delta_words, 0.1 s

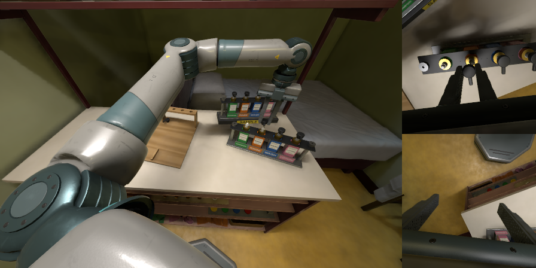R 448 297 77, 0 100 0, -83 0 56, 128. L 277 366 460, -1 100 0, 92 1 -38, 26. Base. Head 34 44. Camera 554, 0 70 72, 100 0 0

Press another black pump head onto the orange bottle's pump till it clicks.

R left 1 tipaway 0 L right 10 down 7 cw 1 close 26 B500500500
